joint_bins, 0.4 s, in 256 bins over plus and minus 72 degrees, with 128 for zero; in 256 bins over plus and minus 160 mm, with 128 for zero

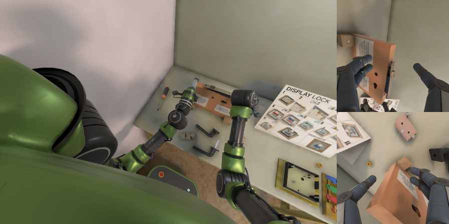R joints -16 15 104 -38 -83 -134, 608 -157 151, 17 -9 -98, -78 60 -19, 72, tips 0 -45 144, 12 45 146, -12 44 145. L joints -23 -14 123 -80 -25 -102, 571 112 238, 89 -2 -46, 46 8 88, 90, tips 0 54 146, 12 -53 147, -12 -52 147. Torso joints 637. Base. Camera 91 30 825, 43 22 -88, 46 -89 0

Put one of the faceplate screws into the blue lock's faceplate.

132 115 125 133 127 140 75 128 140 120 128 116 118 128 116 119 135 125 127 119 134 142 182 128 128 128 128 128 128 128 128 128 128 128 128 128
